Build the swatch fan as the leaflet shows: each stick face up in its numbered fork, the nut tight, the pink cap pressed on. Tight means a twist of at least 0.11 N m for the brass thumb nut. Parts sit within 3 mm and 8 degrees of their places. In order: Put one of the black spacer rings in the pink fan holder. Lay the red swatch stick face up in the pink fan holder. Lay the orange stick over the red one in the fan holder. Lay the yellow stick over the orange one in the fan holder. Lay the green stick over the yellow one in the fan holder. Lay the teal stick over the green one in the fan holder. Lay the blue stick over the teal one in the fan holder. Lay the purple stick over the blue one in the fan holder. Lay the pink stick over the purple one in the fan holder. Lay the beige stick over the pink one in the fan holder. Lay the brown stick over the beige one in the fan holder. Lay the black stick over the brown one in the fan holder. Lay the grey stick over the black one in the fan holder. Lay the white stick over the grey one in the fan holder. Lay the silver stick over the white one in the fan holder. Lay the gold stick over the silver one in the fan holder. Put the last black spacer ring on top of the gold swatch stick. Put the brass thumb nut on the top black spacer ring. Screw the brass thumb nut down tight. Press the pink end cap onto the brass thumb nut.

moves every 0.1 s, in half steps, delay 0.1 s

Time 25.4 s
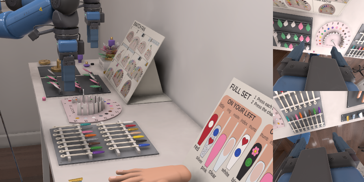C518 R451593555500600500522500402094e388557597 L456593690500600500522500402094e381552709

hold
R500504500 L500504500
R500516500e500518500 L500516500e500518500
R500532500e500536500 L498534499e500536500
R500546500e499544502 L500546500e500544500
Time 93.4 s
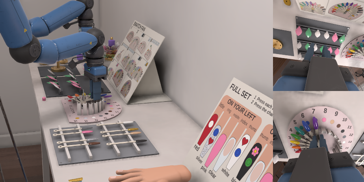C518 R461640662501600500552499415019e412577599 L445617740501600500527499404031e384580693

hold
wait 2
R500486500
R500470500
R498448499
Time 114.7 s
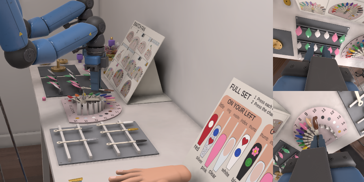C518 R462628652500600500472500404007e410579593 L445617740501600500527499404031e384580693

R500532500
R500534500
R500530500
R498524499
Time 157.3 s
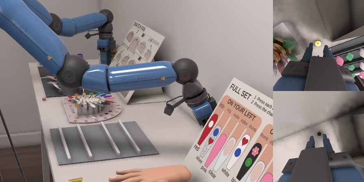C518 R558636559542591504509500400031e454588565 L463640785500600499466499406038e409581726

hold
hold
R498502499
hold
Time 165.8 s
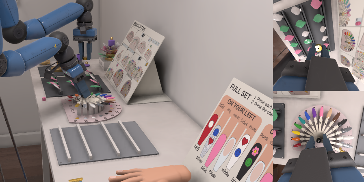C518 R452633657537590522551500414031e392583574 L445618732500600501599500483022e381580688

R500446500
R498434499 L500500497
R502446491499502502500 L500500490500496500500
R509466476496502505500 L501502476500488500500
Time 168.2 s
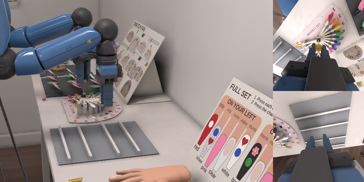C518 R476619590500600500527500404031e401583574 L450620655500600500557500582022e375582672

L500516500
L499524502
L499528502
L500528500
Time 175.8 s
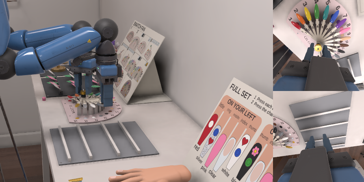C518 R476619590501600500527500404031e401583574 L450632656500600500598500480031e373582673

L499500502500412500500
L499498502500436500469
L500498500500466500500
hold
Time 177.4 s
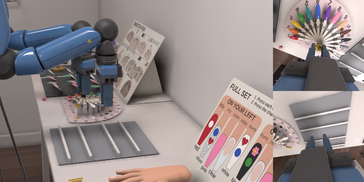C518 R476619590500600500527500404031e401583574 L450632656500600500541500409024e373582673

L500500500500612500500
L500500500500610500500
L500500500500610500500
L500500500500612500500
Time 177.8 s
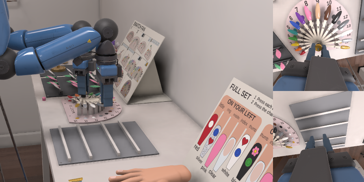C518 R476619590501600500527500404031e401583574 L450632656500600500459500409024e373582673

L500500500500612500500
L500500500500610500500
L500500500500610500500
L500500500500612500500
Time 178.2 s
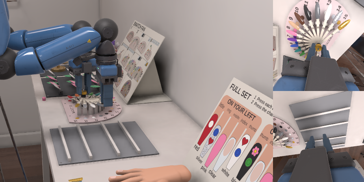C518 R476619590501600500527500404031e401583574 L450632656500600500405500470024e373582673

L500500500500612500500
L500500500500610500500
L500500500500610500500
L500500500500612500500
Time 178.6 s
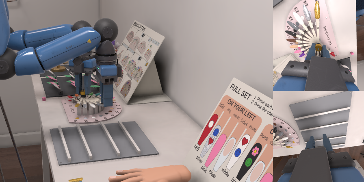C518 R476619590501600500527500404031e401583574 L450632656500600500414500551024e373582673

L500500500500612500500
L500500500500606500500
L500500500500586500500
L500500500500564500510
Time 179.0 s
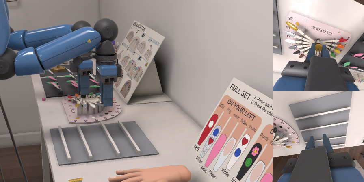C518 R476619590501600500527500404031e401583574 L450632656500600500477500597024e373582673

L500500500500534500507
hold
L500500500500502500500
hold
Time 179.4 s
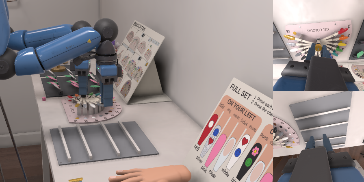C518 R476619590501600500527500404031e401583574 L450632656500600500499500600031e373582673

hold
hold
hold
L500500500500470500500
L500500500500438500500
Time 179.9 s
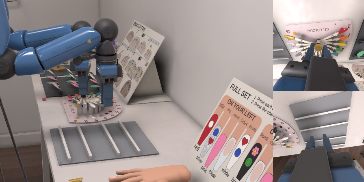C518 R476619590501600500527500404031e401583574 L450632656500600500490500600031e373582673

L500500500500414500500
L500500500500396500500
L500500500500388500500
L500498500500386500500
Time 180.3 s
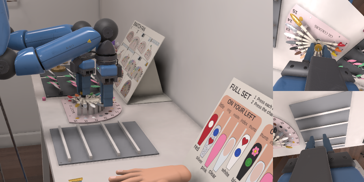C518 R476619590500600500527500404031e401583574 L450632656500600500426500567031e373582673

L500498500500386500500
L500500500500386500500
L500500500500386500500
L498500499500386500500
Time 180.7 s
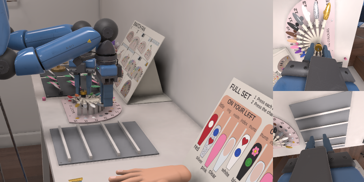C518 R476619590500600500527500404031e401583574 L450632656500600500401500487031e373582673

L498500499500386500500
L500500500500386500500
L500498500500386500500
L500498500500386500500
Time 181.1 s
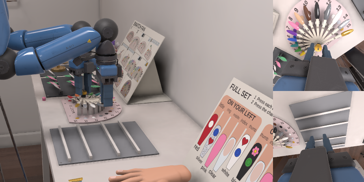C518 R476619590501600500527500404031e401583574 L450632656500600500446500416031e373582673

L500500500500386500500
L500500500500386500500
L500500500500386500500
L499500502500386500500
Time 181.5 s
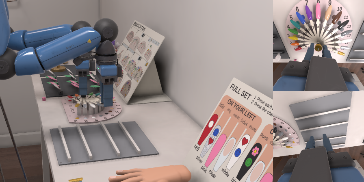C518 R476619590500600500527500404031e401583574 L450632656500600500529500404031e373582673

L499500502500386500500
L500498500500386500500
L500498500498386499500
L500500500498386499500
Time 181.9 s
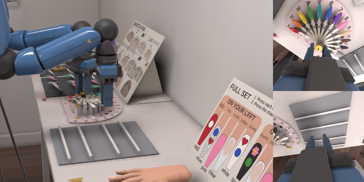C518 R476619590500600500527500404031e401583574 L450632656500600500592500461031e373582673

L498500499500386500500
L500500500500390500500
L500500500500410500500
L500500500500434500469
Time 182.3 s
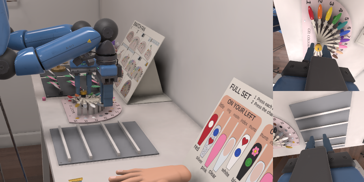C518 R476619590501600500527500404031e401583574 L450632656500600500593500538031e373582673

L500498500500464500500
hold
hold
L500500500
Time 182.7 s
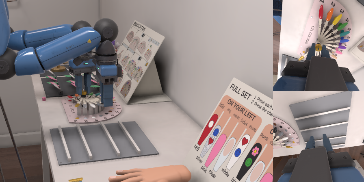C518 R476619590501600500527500404031e401583574 L450632656500600500585500552023e373582673

hold
L500500500500506500500
L500500500500530500500
L500500500500558500500
L500500500500584500500
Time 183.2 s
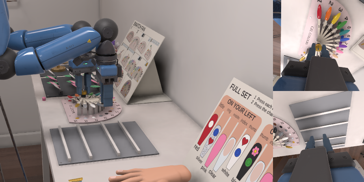C518 R476619590501600500527500404031e401583574 L450632656500600500593500538022e373582673

L500500500500604500500
L500500500500612500500
L500500500500614500500
L500500500500614500500
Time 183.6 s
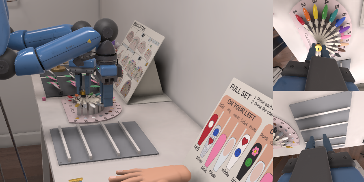C518 R476619590501600500527500404031e401583574 L450632656500600500592500461022e373582673

L500500500500614500500
L500500500500614500500
L500500500500614500500
L500500500500614500500
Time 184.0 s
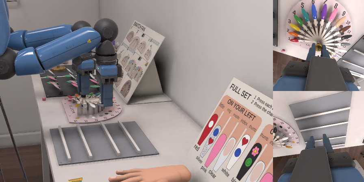C518 R476619590501600500527500404031e401583574 L450632656500600500540500408022e373582673

L500500500500614500500
L500500500500614500500
L500500500500614500500
L500500500500614500500
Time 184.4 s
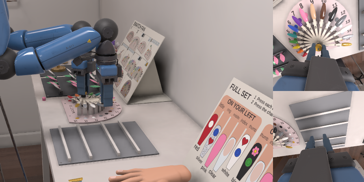C518 R476619590501600500527500404031e401583574 L450632656500600500447500415022e373582673

L500500500500614500500
L500500500500614500500
L500500500500614500500
L500500500500614500500
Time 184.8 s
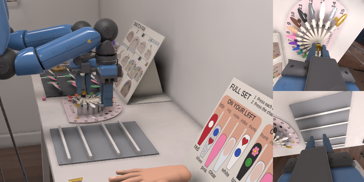C518 R476619590501600500527500404031e401583574 L450632656500600500401500486022e373582673

L500500500500614500500
L500500500500614500500
L500500500500614500500
L500500500500614500500
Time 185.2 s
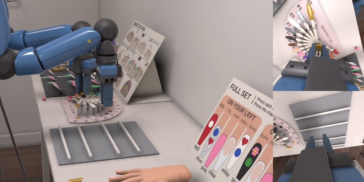C518 R476619590501600500527500404031e401583574 L450632656500600500425500566022e373582673

L500500500500610500500
L500500500500590500500
L500500500500564500510
L500500500500534500509
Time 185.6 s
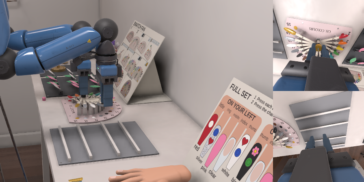C518 R476619590501600500527500404031e401583574 L450632656500600500489500599022e373582673

hold
L500500500500502500500
hold
hold
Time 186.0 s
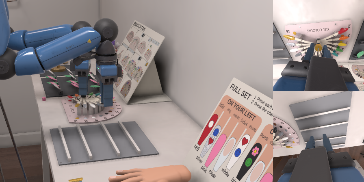C518 R476619590500600500527500404031e401583574 L450632656500600500500500600031e373582673

hold
hold
L500500500500470500500
L500500500500438500500
L500498500500412500500
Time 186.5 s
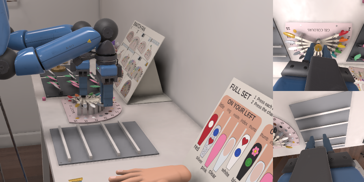C518 R476619590501600500527500404031e401583574 L450632656500600500477500597031e373582673

L500498500500392500500
L500500500500384500500
L498500499500384500500
L498500499500384500500
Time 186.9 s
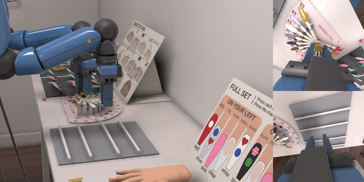C518 R476619590500600500527500404031e401583574 L450632656500600500412500547031e373582673

L500500500500384500500
L500500500500384500500
L500500500500384500500
L500498500500384500500
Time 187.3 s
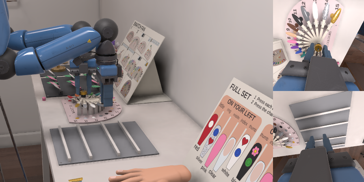C518 R476619590500600500527500404031e401583574 L450632656500600500408500462031e373582673

L499498502500382500500
L500500500500384500500
L500500500500384500500
L500500500500384500500
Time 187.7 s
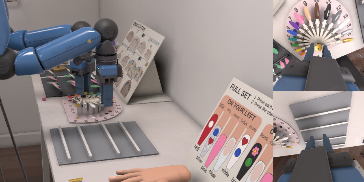C518 R476619590501600500527500404031e401583574 L450632656500600500471500404031e373582673

L500500500500384500500
L500500500500384500500
L500498500500384500500
L500498500500382500500
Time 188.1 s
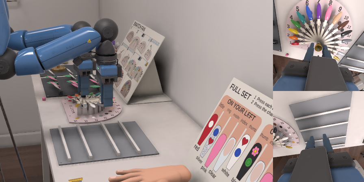C518 R476619590500600500527500404031e401583574 L450632656500600500556500417031e373582673

L500500500498382499500
L498500499498384499500
L497500500500384500500
L500500500500384500500
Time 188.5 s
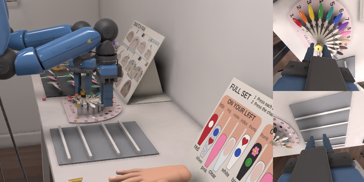C518 R476619590501600500527500404031e401583574 L450632656500600500600500491031e373582673

L500500500500388500500
L500498500500408500500
L500498500500434500469
L500500500500464500500
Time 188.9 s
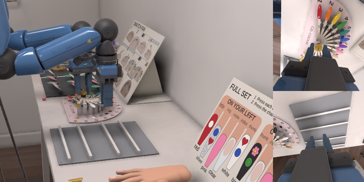C518 R476619590500600500527500404031e401583574 L450632656500600500582500557031e373582673

hold
hold
hold
hold
